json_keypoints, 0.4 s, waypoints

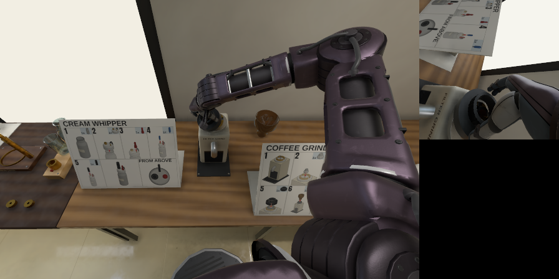R 548 -186 272, 15 -46 -87, 82 55 -15, 76, tips 13 -5 105, 20 83 105, 6 83 105, -8 34 55, -18 33 50. Base. Head -22 51. Camera 122 -31 703, 58 -23 -78, -37 -93 0
{"arm": {"points": [529.3, -130.8, 376.7, 508.5, -212.7, 279.0, 586.7, -159.8, 264.7], "thumb": [12.6, -4.8, 104.7], "index": [20.1, 83.5, 105.4], "middle": [5.6, 83.1, 105.4], "ring": [-8.0, 33.9, 55.5], "little": [-17.8, 33.2, 50.4]}, "base": [0.0, 0.0, 0.000], "head": [-0.381, 0.894]}

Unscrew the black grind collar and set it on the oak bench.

{"arm": {"points": [530.5, -131.0, 377.0, 512.3, -211.2, 278.9, 585.4, -161.6, 265.5], "thumb": [12.6, -0.9, 104.7], "index": [20.1, 78.5, 105.4], "middle": [5.6, 78.1, 105.4], "ring": [-8.0, 33.9, 55.6], "little": [-17.6, 33.2, 50.5]}, "base": [0.0, 0.1, 0.000]}
